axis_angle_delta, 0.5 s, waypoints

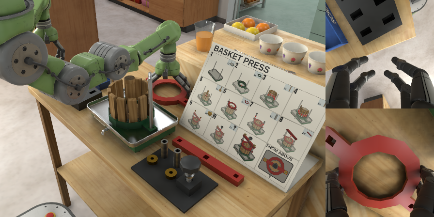R 658 -57 5, 0 0 -100, -68 74 0, 126, tips 19 -88 137, 18 89 138, -18 88 138, -18 -89 137. L 395 387 66, 0 0 -100, -92 39 0, 53, tips 18 34 147, 18 -34 147, -18 -18 147, -18 19 147. Base. Camera -104 -880 728, 54 61 -58, 75 -67 1

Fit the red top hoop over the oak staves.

right position: 0.0 0.0 1.9; rotation: 0.26 0.96 0.10 0.1; gripper: 12.6; thumb: 0.0 3.3 1.0; index: 0.0 -5.5 1.0; middle: 0.0 -5.5 1.0; ring: 0.0 5.8 1.1
left position: 0.0 0.0 0.0; rotation: -0.59 0.80 -0.04 0.1; gripper: 5.3; index: 0.0 -0.1 0.0; middle: 0.0 0.0 0.0; ring: 0.0 0.0 0.0
base: 0.0 0.0 0.0
